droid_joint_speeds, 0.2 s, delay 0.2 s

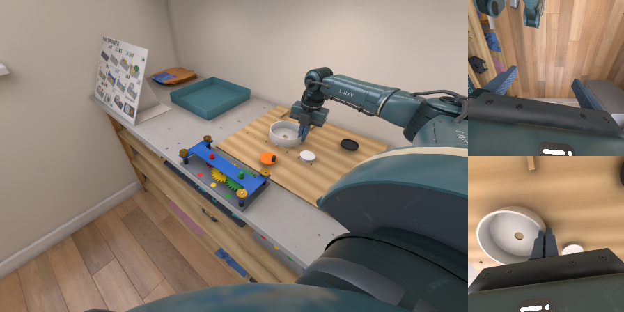R joints 57 79 -59 74 -96 87 64, 415 -586 35, 0 0 -100, -94 -33 0, 2. L joints 111 76 -97 139 -76 95 -117, 290 269 150, 0 0 -100, 0 100 0, 110. Torso joints 341. Base. Head -36 42. Camera 97 -49 456, 60 -44 -67, -59 -81 0

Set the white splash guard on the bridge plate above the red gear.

[0.27, 0.04, 0.16, 0.28, -0.05, 0.47, 0.34, 1.00, 0.00, 0.00, 0.00, 0.00, 0.00, 0.00, 0.00, 0.00, 0.000, 0.000, 0.000, 0.00, 0.00, 0.00]
